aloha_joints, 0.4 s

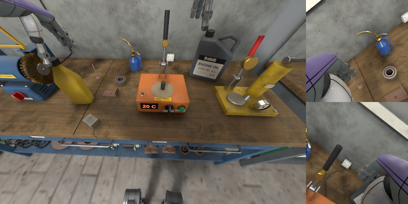R joints 148 37 -77 99 -101 96 -119, 553 -106 1092, 0 0 -100, 100 0 0, 96, tips 15 -12 123, 21 106 124, 4 106 125, -13 107 122. L joints 111 69 -41 118 76 -98 40, 495 297 1019, 0 0 -100, -100 0 0, 96, tips 15 12 123, 21 -106 124, 4 -106 125, -12 -107 122. Torso joints 289. Camera 197 4 1165, 63 3 -78, 5 -100 0
[1.940, 1.200, -0.709, 2.055, 1.321, -1.710, 0.707, 1.00, 0.015, 0.012, 0.123, 0.021, -0.106, 0.124, 0.004, -0.106, 0.125, -0.012, -0.107, 0.122, 2.579, 0.642, -1.337, 1.735, -1.755, 1.683, -2.083, 1.00, 0.015, -0.012, 0.123, 0.021, 0.106, 0.124, 0.004, 0.106, 0.125, -0.013, 0.107, 0.122, 0.289]

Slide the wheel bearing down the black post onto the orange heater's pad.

[1.941, 1.161, -0.730, 2.039, 1.276, -1.719, 0.737, 0.89, 0.015, 0.001, 0.124, 0.021, -0.095, 0.125, 0.004, -0.095, 0.125, -0.012, -0.096, 0.122, 2.579, 0.642, -1.337, 1.734, -1.755, 1.682, -2.084, 1.00, 0.015, -0.012, 0.123, 0.021, 0.106, 0.124, 0.004, 0.106, 0.125, -0.013, 0.107, 0.122, 0.289]
